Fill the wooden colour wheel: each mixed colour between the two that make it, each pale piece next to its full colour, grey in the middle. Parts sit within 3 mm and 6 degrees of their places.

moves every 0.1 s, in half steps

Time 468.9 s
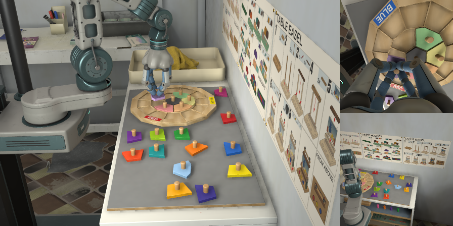C528 R486651577492600498557503418007t500488656i512500657m500515656r486500656e439545550

R494528508500514500500
hold
R500504500
R500500500
R500500500500500500500
R500502500
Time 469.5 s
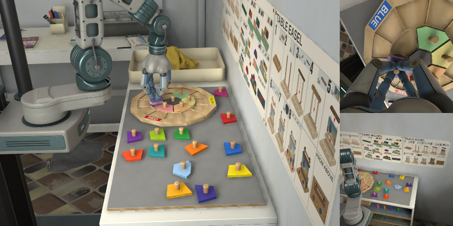C528 R485655578492600499551503414007t500488656i512500657m500515656r486500656e440545552

R500508500498502500500
R502512500498506500500i481501488r519501489
R506510501i481501488r519501489
R510506500499502496500i481501488r519501489
R506504499500500492500t500510495i481501489r519501489
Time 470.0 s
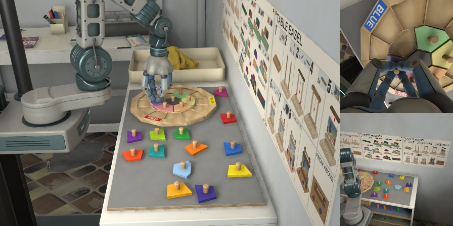C528 R487657578492600498549502413007t500488656i512500656m500515656r486500656e443546553

R498504500499500488500i481501489r519501489
R496504499499500488500i482501489r519501489
R496506499500500492500i482501489r519501489
Ri482501489r519501489
Ri482501489r519501489
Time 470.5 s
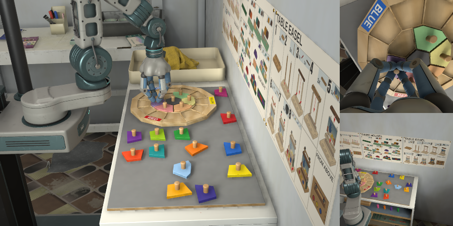C528 R486658578500600498549498413007t500488657i512500656m500515656r486500656e438545553

Ri482501489r519501489
Ri482501489r519501489
Rt500508496i486501492m500485491r514501492
R500502500t500503499i495500498m500495498r505500498
R500500500t500499500i501500500m500501500r499500500
Rt500497500i503500500m500503500r497500500
Rt500495500i505500500m500505500r495500500
Rt500489500i510500500m500509500r491500500
Rt500488500i511500500m500506500r494500500
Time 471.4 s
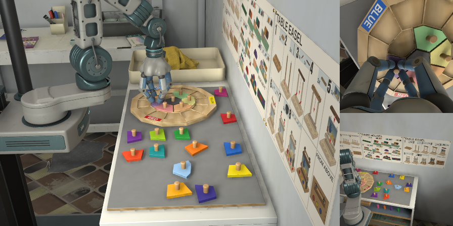C528 R486658578500600498549498413023t500480656i519500657m500522657r478500657e438545553

Rt500489501i510500501m500503501
R500500500t500493501r499500501
R500490500t500501500i498500499m500498499r503500499
R500478498t500507498i489500496m500491496r509500496
R502462485500498500500t500513495i481500492m500484492r516500492
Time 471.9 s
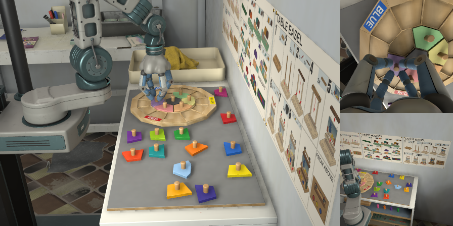C528 R486655577500600498549498413022t500478656i520500655m500519655r482500655e437545552

R506452466500496500500t500512495i481500492m500483492r516500492
R514462431500492500500t500496502i505500503m500504502r495500503
R523480400500488500500t500492505i513500506m500512506r487500506
R526494380500488502500
R527498374500488502500
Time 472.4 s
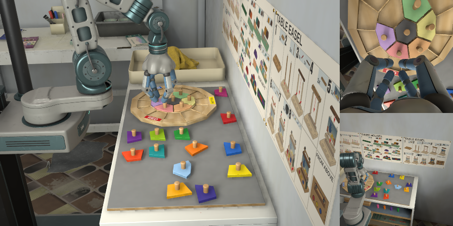C528 R491648554500600499556499417026t500477658i522500657m500522657r478500657e431546540

R525500374500486500500
R527500374500486500500e515498451
R527500374500486500500e523498449
R527500374500486500500
R525500376498486500500
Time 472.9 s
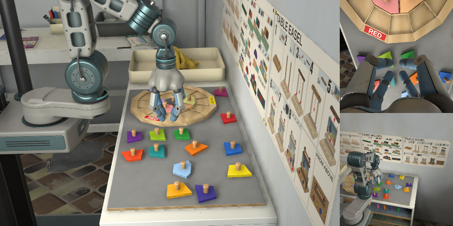C528 R497648521500600500567500426028t500477658i523500657m500523658r477500657e435545528

R527500376498486500500
R527500374500488500500
R527500374500488498500
R526500378500486498500
R525504385500486498500
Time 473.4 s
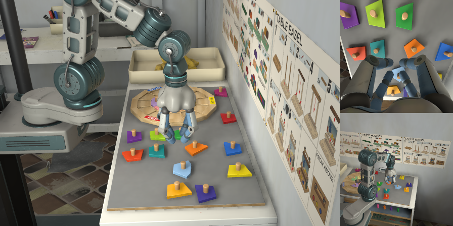C528 R504648488500600500576500435028t500477658i523500657m500523658r477500657e445546513

R519514403500490500500
R515524428498494500500
R509528461498496499500
R504524483
R501512496
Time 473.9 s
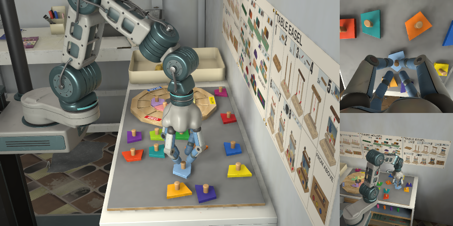C528 R507654475500600500579500438028t500477658i523500657m500523658r477500657e453549503

R500504500
hold
hold
R500514502
R500528502t500506500i496500501m500495500r504500501
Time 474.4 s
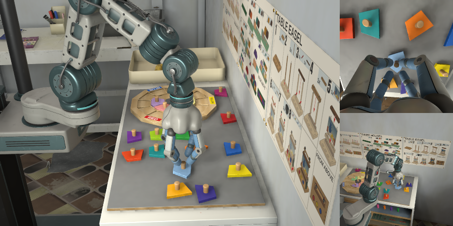C528 R507656475500600500579500438028t500477658i523500657m500523658r477500657e453550503

R500532502
R500524502t500506500i495500500m500495500r505500500
R500514502t500506500i494500500m500494500r506500500
Rt500506500i494500500m500495500r506500500
Rt500506500i494500500m500494500r506500500
